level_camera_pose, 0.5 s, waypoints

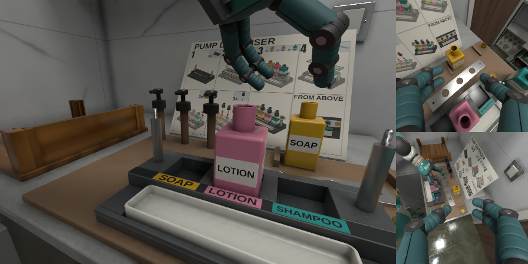R 365 -270 135, -44 73 52, 66 -14 74, 38, tips 0 -28 145, 12 26 147, -12 26 147. L 108 0 230, 62 72 31, 45 0 -89, 65, tips 0 42 145, 12 -41 146, -12 -41 146. Base. Head 4 17. Camera 166, 0 30 95, 100 0 0
R591432284456573552566486574038t500500500i500500500m500500500 L527500308562572531545500411065t500500500i500500500m500500500 B500500500 E500500

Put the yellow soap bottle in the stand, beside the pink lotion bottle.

R591433284456573552566486574038 L543506318532571562589500454066t500501500
